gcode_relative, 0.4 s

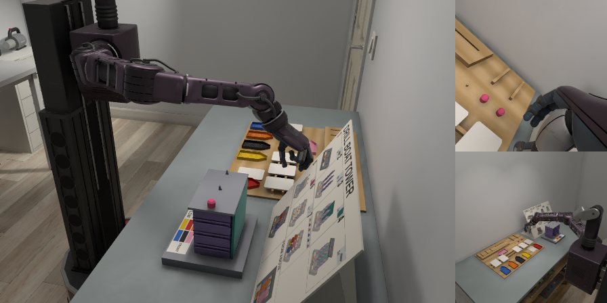R 664 -268 923, -1 0 -100, 100 -1 -1, 28, tips 13 19 104, 20 59 105, 5 60 105, -8 34 55, -18 33 49. Base. Camera 687 -1152 1419, -19 86 -47, 98 22 1

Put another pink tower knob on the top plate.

G91 G1 X31.8 Y52.0 Z-35.2
